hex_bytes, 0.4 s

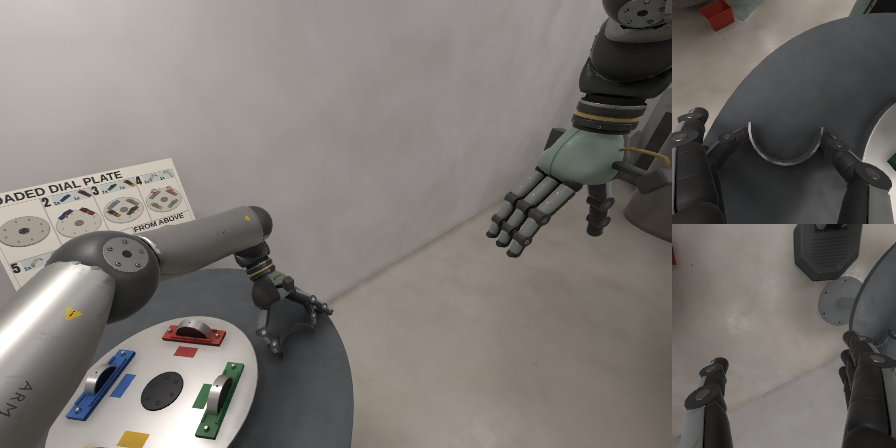R 308 241 349, 0 100 -1, -98 0 -18, 126, tips 0 -75 145, 23 74 147, 0 74 147, -23 74 147. L -91 562 416, 45 77 -45, -71 1 -70, 77, tips 0 50 145, 23 -88 140, 0 -45 147, -23 -92 138. Base. Camera 583, 0 55 84, 100 0 0

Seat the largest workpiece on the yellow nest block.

8008008008008008000008008008008008008008008008008008008008B980372B82C6F782781C80080080080085282E8008117F4800827819800800800
